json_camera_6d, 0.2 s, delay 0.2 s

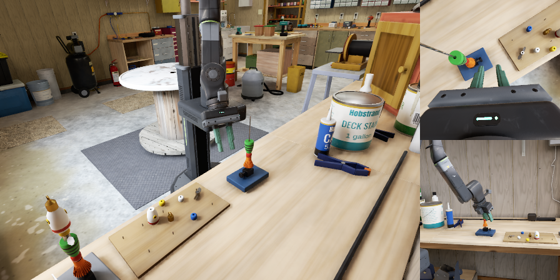R 51 22 739, 20 98 -2, -95 19 -24, 27. Camera 495, -4 -88 -48
{"arm": {"position": [0.051, 0.022, 0.739], "rotation": [0.230, -0.063, -0.971, -0.953, 0.186, -0.238], "gripper": 0.027}}

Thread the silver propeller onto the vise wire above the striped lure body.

{"arm": {"position": [0.006, 0.062, 0.723], "rotation": [0.028, -0.035, -0.999, -0.999, -0.024, -0.027], "gripper": 0.027}}
